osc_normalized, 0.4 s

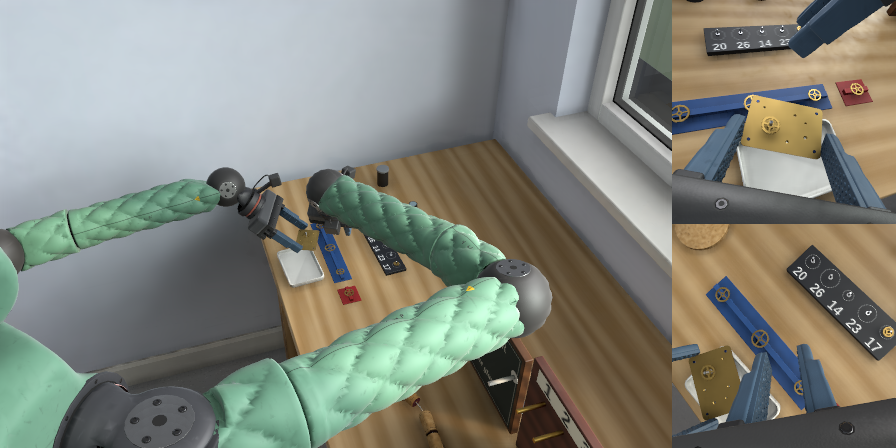R 890 -192 818, 46 4 -89, 7 -100 -1, 25. L 875 -94 788, 14 -74 -66, -98 -18 0, 69. Camera -274 -589 1872, 72 25 -65, 30 -95 -4

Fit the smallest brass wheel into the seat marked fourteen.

[0.037, -0.280, -0.094, -0.001, 0.025, -0.421, 0.55, -0.170, 0.042, -0.155, 0.007, 0.000, 0.359, -0.08]
